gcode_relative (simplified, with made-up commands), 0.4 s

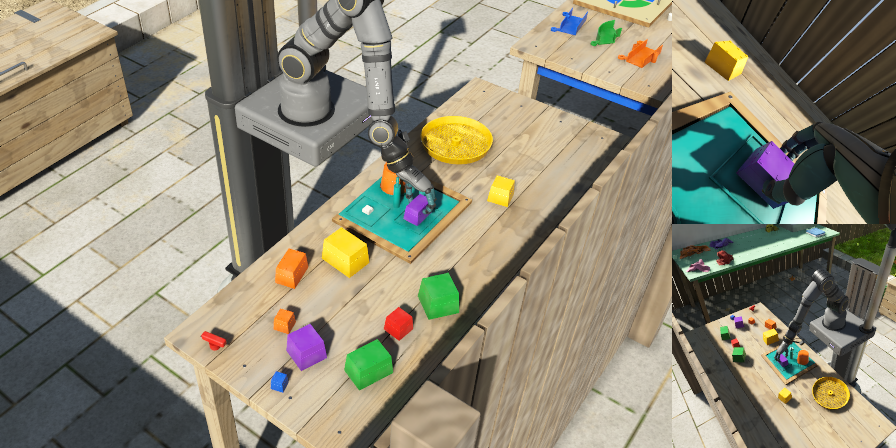R 440 -22 53, -1 2 -100, 100 0 -1, 33, tips 12 17 104, 18 63 105, 3 64 105. Base. Camera 1179 -1238 1335, -46 56 -69, 78 63 -2

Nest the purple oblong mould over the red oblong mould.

G91 G1 X-0.3 Y0.1 Z-0.9 A0.0 B0.0 C0.0 S40.4
M100 (thumb) -0.3 -9.3 1.1
M100 (index) 0.1 7.7 0.6
M100 (middle) -0.1 6.2 0.5
